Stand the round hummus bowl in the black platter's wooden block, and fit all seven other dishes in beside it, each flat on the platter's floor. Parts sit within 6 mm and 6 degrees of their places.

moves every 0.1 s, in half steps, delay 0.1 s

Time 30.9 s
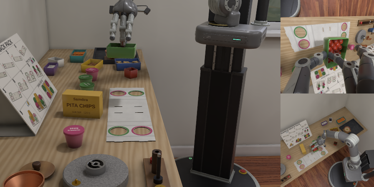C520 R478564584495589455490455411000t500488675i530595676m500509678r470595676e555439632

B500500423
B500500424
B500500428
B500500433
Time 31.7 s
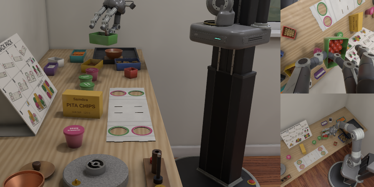C520 R460564640477589461455455423000t500488675i530595676m500509678r470595676e550439652

B500500478
R501498498 B500500490
R501498496
hold
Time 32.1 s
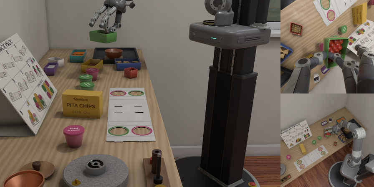C520 R460564650474589463449455427000t500488675i530595676m500509678r470595676e550439656

hold
hold
R499502523500504500500
R496508547500510500500
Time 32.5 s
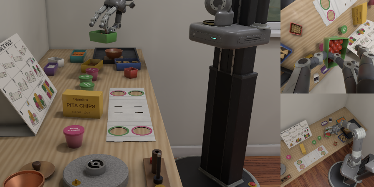C520 R460564650474589463449455427000t500488675i530595676m500509678r470595676e550439655

R493514573499516502500
R490518592499520502500
R490520600500522500500
R492518598500524500500
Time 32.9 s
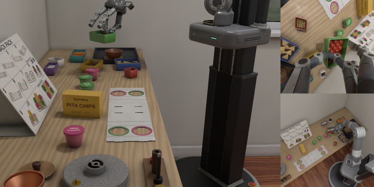C520 R458568664470589466441455433000t500488675i530595676m500509678r470595676e547441660

R493518600500524500500
R492520601500522500500
R490520600502522501500
R490520600502522501500
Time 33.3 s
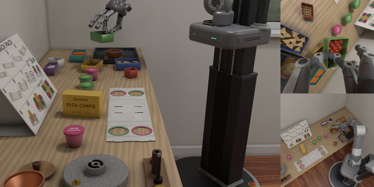C520 R456572687466590471430455444000t500488675i530595676m500509678r470595676e542445667

R492518598500522503500
R492518598499524502500
R490518600500524500500
R489520599502522501500
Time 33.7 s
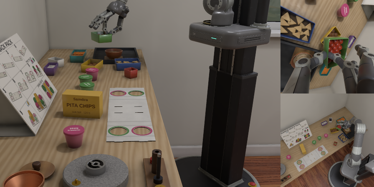C520 R454577709461589477422455457000t500488675i530595676m500509678r470595676e537451676

R490520597502522501500
R492518598502522501500
R490518600502522501500
R490520597502522501500
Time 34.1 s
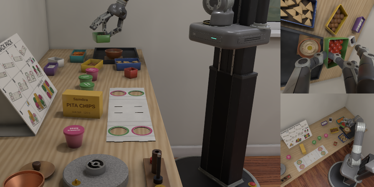C520 R451582731459590484415456470000t500488675i530595676m500509678r470595676e531459684

R490524597502524501500
R490528594502522501500
R492530580502518501500
R493532563503514503500
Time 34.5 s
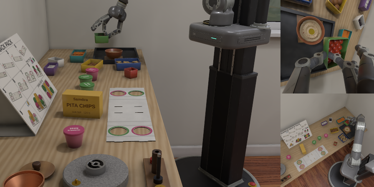C520 R449588753458590491411457485000t500488675i530595676m500509678r470595676e526470693

R497532537502510504500
R500528516
R499516504502502501500
R498504499
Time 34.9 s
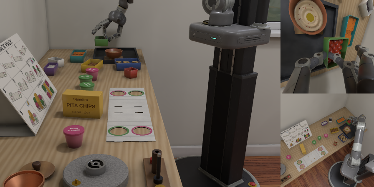C520 R448595762456590495411456492000t500488675i530595676m500509678r470595676e524477699

R500498497
hold
hold
hold
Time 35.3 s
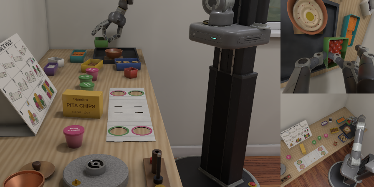C520 R448596762457590496410456492000t500488675i530595676m500509678r470595676e524478699

R506510500502500501500e496504499
R509522502
R510528501502502501500
R509524502
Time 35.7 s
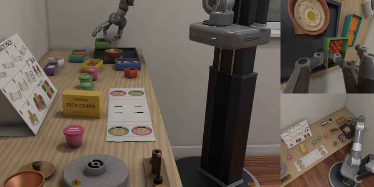C520 R449599762457590496410456492000t500488675i530595676m500509678r470595676e523479699

R507524501t500521489m500463476
R503524500
R500524500
R502520501
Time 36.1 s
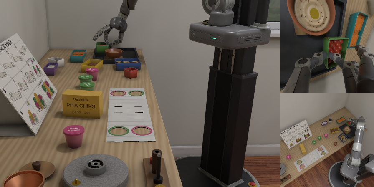C520 R450605763456590497411456492000t500488675i530595676m500509677r470595676e523481701

R502518501
R500516500
R498514496
R497508495
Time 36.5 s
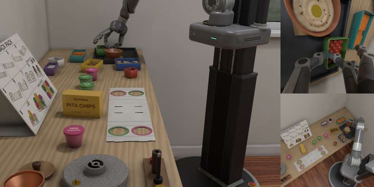C520 R450610763456590497410456492000t500488675i530595676m500509677r470595676e522484702

R498506496
R498504499
R500502500
hold
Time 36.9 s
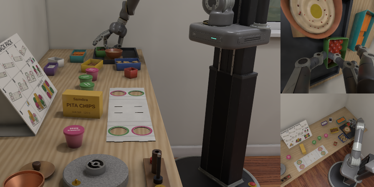C520 R449612762456590497411456492000t500488675i530595676m500509677r470595676e521486703

hold
Rt500511495m500480490
Rt500499500m500499500
R500498500t500498500m500501500
Rt500498500m500502500
Rt500497500m500503499
Rt500494500i500508496m500507499r500508496
Rt500492500i500517491m500507500r500517491
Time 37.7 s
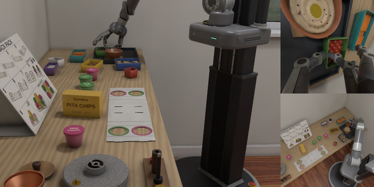C520 R449612762456590497411456492004t500485675i530595676m500512678r470595676e522485703

Rt500496500i500517490r500517490
R501496498i500516489r500516489
R504482498i500514490r500514490
R506464500
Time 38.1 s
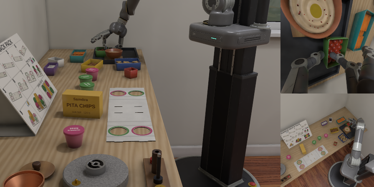C520 R449612762456590497411456492016t500479675i530613666m500518678r470613666e522485703

R498448496500502500500i500506495r500506495
R487446484498504499500i500502498r500502498
R461462459498512499500i500502498r500502498
R440480438501518498500i500504496r500504496
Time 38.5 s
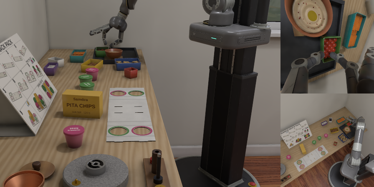C520 R448602761456590497411456494016t500479675i530622660m500518678r470622660e523479699

R429494426501522498500
R428498425501522498500
R432498426501522498500i500503497r500503497
R432498426500522500500e456510417
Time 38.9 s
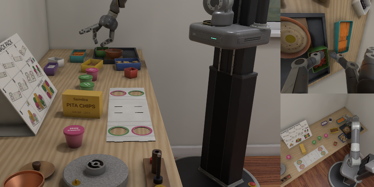C520 R434599746457590504410456508016t500479675i530622660m500518678r470622660e515476685

R431500424500522500500i500503497r500503497e457516415
R431500424501522498500e460522415
R432500426501522498500e462528415
R432500426500522500500i500503497r500503497e464536413
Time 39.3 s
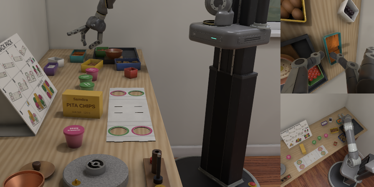C520 R419599730459590511413457523016t500479675i530621660m500518678r470621660e506480666

R432500426500522500500
R431500424500522500500
R433502424500522500500i500503497r500503497
R435504428500520500500
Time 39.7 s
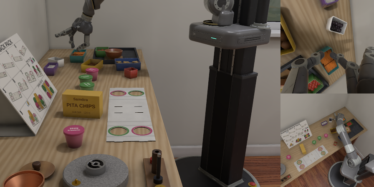C520 R404599714462591517418458538016t500479675i530620661m500518678r470620661e499489648

R441506436500518500500i500503497r500503497
R451508450502516501500i500503497r500503497
R465510462502512501500i500503497r500506494
R475510473500508500500i500503497
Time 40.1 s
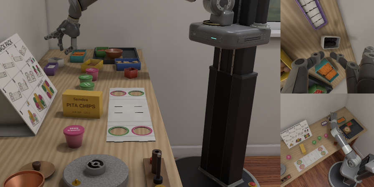C520 R391601700465591523424458550016t500479675i530618663m500518678r470618663e495502637

R489506488
R497504497i500505496
R500500500
hold
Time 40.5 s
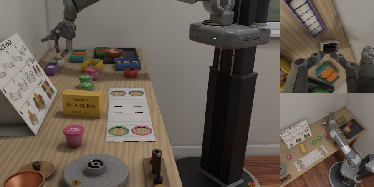C520 R388602696466591524426459553016t500479675i530616664m500518678r470619662e494506635

R500504500i500505496
R500524500i500505496
R498544499502500501500
R498548499
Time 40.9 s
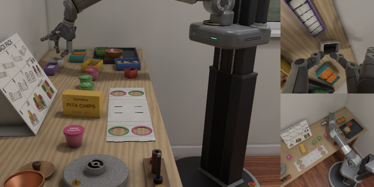C520 R388604696466591524426458552016t500479675i530623659m500518678r470619662e493507636

R498540499t500503500m500496500
R502524501t500504500m500495500
R502514501
R500506500t500504500m500495500
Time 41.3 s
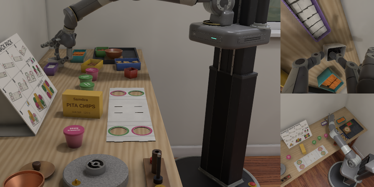C520 R388613696466591524426458552012t500481675i530623659m500516678r470619662e492513636

R500502500t500504500m500495500
Rt500504500m500495500
Rt500504500m500495500
Rt500499500m500499499
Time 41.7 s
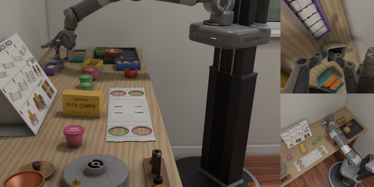C520 R388614696465591524426458552002t500485676i530623659m500511679r470619662e492513636

Rt500508496i500500499m500486493r500504496
R500496500t500517492i500497503m500472485r500501499
R500488500t500524488i500493505m500464478r500497503
R502474501i500492506m500466479r500495504
R506456508500498500500t500523488i500492506m500466479r500494504e507474492
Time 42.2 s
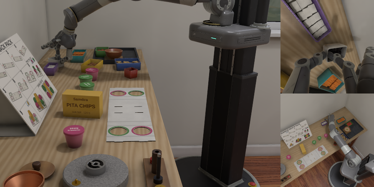C520 R388613696466591524426458552000t500487675i530618663m500508677r470616664e492512636

R511438518500496500500i500492505r500494504
R523428538500492500500i500492505r500495503
R540428558500486500500i500493504r500494504
R553442577500484500500i500492505r500494504
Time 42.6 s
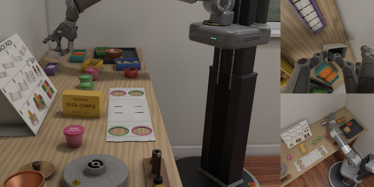C520 R390601700465591523424458550000t500487675i530608670m500508677r470609669e494503637

R561460582498482499500
R569478583498480499500
R573488581500480500500
R578494578500480500500
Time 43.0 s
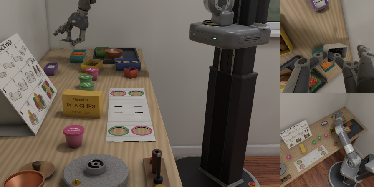C520 R403592718462591518418458538000t500487675i530600674m500508677r470604673e500487650

R581496575498480499500e534458571
R585498573498480499500e536464571
R589500569498480499500e542464571
R592498561498480499500
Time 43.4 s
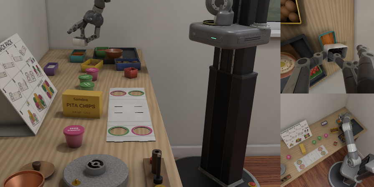C520 R421591735460591512413458525000t500487675i530600675m500508677r470603673e507477666

R595496558500480500500
R597498552500480500500
R600500549498480499500
R603502543498478499500
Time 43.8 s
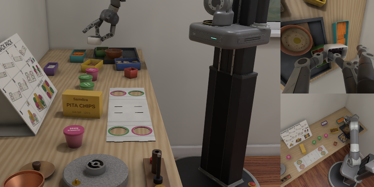C520 R442591747459591506410458511000t500487675i530600675m500508677r470603673e518469680

R599502538498480499500
R590506530498482499500
R575510523498486499500e529494530
R552518513498490499500
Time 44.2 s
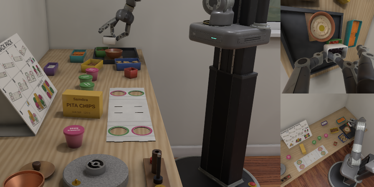C520 R463592756459591499409459497000t500487675i530600675m500508677r470603673e529465691

R530520508500494500500
R514514502
hold
hold
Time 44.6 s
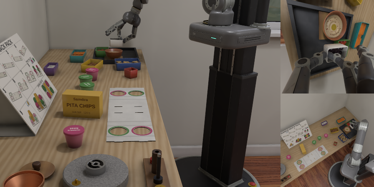C520 R471596758459591497409459493000t500487675i530600675m500508677r470603673e532466695

hold
hold
R500500500501500496500
R498500499502500491500
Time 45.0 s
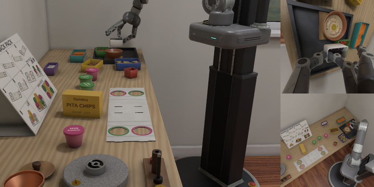C520 R471596758459591497409459493000t500487675i530600675m500508677r470603673e532466695

hold
R500502497
R503510500
R500518500
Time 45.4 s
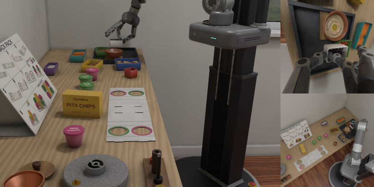C520 R471596758463593498407463492000t500487675i530600675m500508677r470603673e530466693

R500524500
R500524500500500500500
R500522500
R496520499
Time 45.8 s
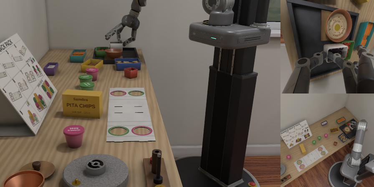C520 R471601758463593497407463492000t500487675i530600675m500508677r470603673e529469695

R498522499
R500522500
R500522500
R500524500
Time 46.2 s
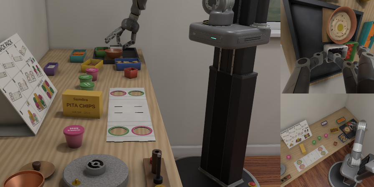C520 R470606758464593497407463492000t500487675i530600675m500508677r470603673e527472697

R501520498
R501510496
R501506496
R500506497
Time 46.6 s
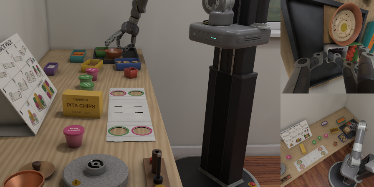C520 R470611757463593497407463492000t500487675i530600675m500508677r470603673e527474699

hold
hold
hold
hold
Rt500523488m500467480r500501499
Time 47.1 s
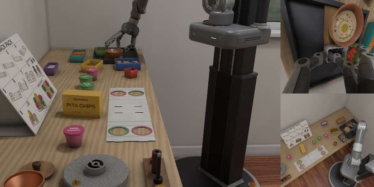C520 R470612757463593497407463492000t500487675i530600675m500508677r470603673e527475699

Rt500512495m500482492
R501496498t500499500m500499500r500501500
Rt500498500m500501500r500500501
Rt500498500m500502500
Rt500497499m500503499
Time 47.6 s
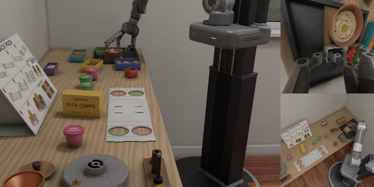C520 R470611757463593497407463492002t500485675i530600675m500510678r470605672e527474699

Rt500495500i500507496m500507500r500505496
Rt500494500i500514491m500507500r500511493
Rt500496501i500514491r500519486
R502490501t500499500i500513490m500503500r500516488
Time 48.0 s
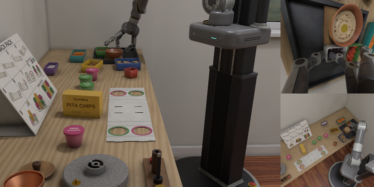C520 R470611757463593497407463492013t500480675i530609669m500516678r470607671e527474699

R504472501i500512490r500510492
R498456499i500510492r500506495
R484448494
R458456488500500503500t500500501r500504497
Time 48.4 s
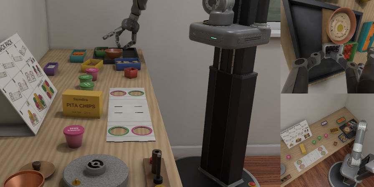C520 R470604757463593498407463492016t500479675i530623658m500518678r470616665e528471697

R426472481499502504500i500501499r500505496
R407486476499502504500r500505496
R403496475499502507500r500505495e461526477
R403500475499502507500r500505496
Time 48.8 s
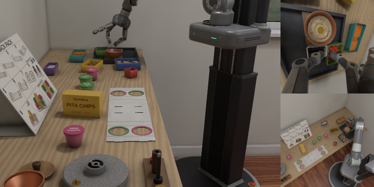C520 R453599752460592497409460494016t500479676i530625657m500518678r470621661e524471692

R403500475499502507500
R405500476501504508500
R405502476501504508500r500504496
R412506477502502507500
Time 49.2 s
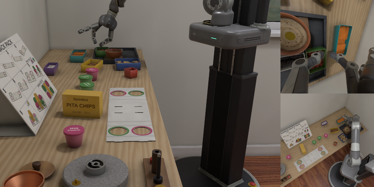C520 R432599747456590497410456496016t500479676i530625657m500518678r470622659e516478688

R425508480502502507500
R442512484r500504496
R461514490500500506500r500503497
R478514495
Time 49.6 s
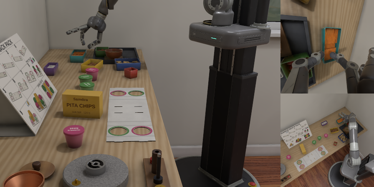C520 R417601743453588498412453497016t500479676i530625657m500518678r470622660e509487685

hold
R500500500
Rr500503497
hold
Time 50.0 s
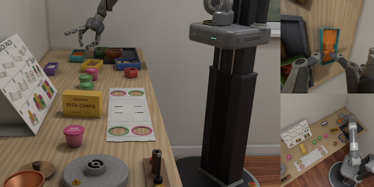C520 R415602742452587498413451497016t500479676i530625657m500518678r470621661e508489686

R500514500500502500500
R501534498r500503497
R500546497
R500544500r500503497
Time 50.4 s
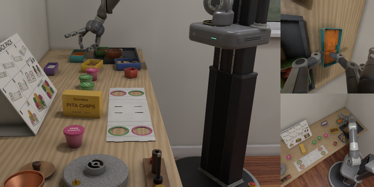C520 R415607742452588499413452498016t500479676i530625657m500518678r470619662e508491686

R500534500t500506500m500496501r500506495
R500520500
R501510498t500506500m500495500
Rt500506500m500494500r500503497
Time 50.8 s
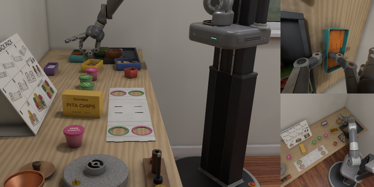C520 R415614742452587499413452497008t500484676i530625657m500515679r470623659e507495688

Rt500501500m500494500
Rm500494500
Rt500506497i500499501m500492496
Rt500516493i500494505m500479489r500499500
R500498500t500525487i500493506m500468480r500496503
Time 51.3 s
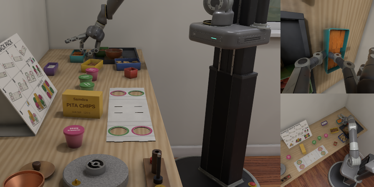C520 R415614742451587499413451497002t500485676i530625657m500510679r470622660e507495688

R500490500t500526487i500492506m500465478r500493505
R500480500t500525487i500492506m500465478r500494504
R504464501i500492506r500497502
R507444501i500492505m500464478r500499500
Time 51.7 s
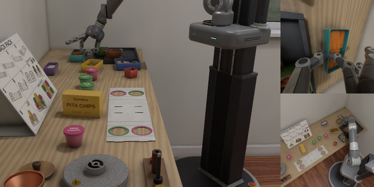C520 R415613742452588499412452497000t500488675i530616664m500510678r470609669e507495688

R518424500i500492505e517446483
R536410502i500492505e527430481
R554412502i500492505r500504497
R574422503499498502500i500492505
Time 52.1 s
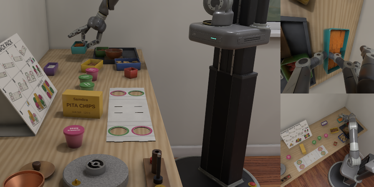C520 R419598742452588499413452497000t500488675i530606670m500510678r470603673e511483684

R590442506i500493504
R598460505499498502500
R605474504499496502500
R607486502
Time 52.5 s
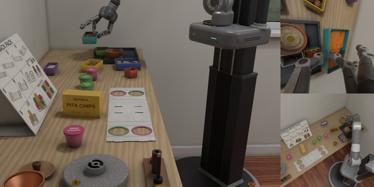C520 R437585743451587499413451497000t500488675i530598675m500510678r470602674e523466684

R608494506499498502500
R608498506499498502500
R610498505499498502500
R608498503e550472509
